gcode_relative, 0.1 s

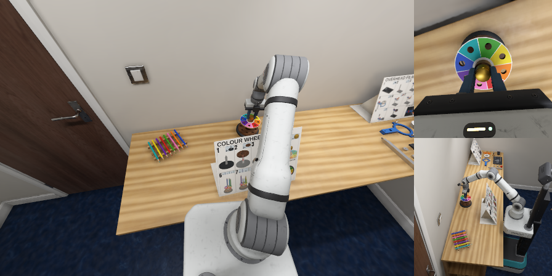R 666 -176 128, 0 0 -100, -9 -100 0, 29. Base. Camera -1 145 784, 62 -4 -78, -7 -100 0

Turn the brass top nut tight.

G91 G1 X0.0 Y0.0 Z0.0 A0.0 B0.0 C0.0 S42.2
